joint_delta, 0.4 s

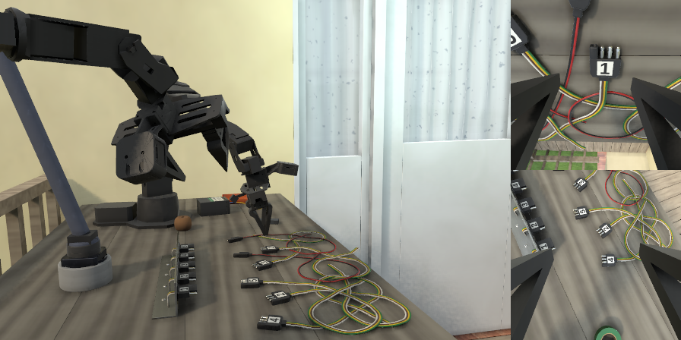R joints 44 -34 125 11 48 143, 262 -229 253, 36 56 -74, 93 -30 22, 66. L joints 52 21 94 -13 57 62, 374 125 65, 24 0 -97, -5 100 -1, 54. Camera 310 -795 332, 5 99 -14, 100 -5 -2

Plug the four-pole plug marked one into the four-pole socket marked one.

L479525501495483509500
